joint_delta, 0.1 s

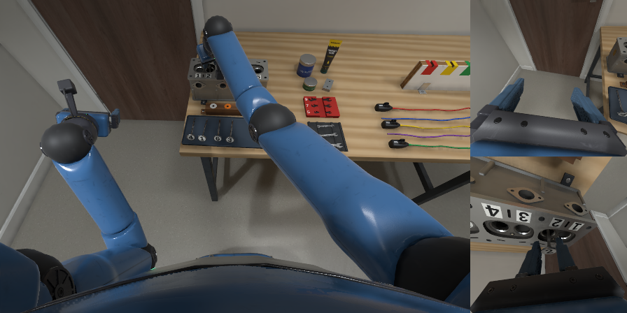R joints -22 63 40 -1 -68 -3, 811 73 145, 55 20 -81, -41 91 -5, 31. L joints 18 7 144 -1 -93 161, 514 366 211, 80 29 -53, 15 -94 -29, 94. Torso joints 541. Camera 98 -2 671, 51 -1 -86, -3 -100 0

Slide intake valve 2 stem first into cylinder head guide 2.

R500500497499503500494 L500500499500501500500
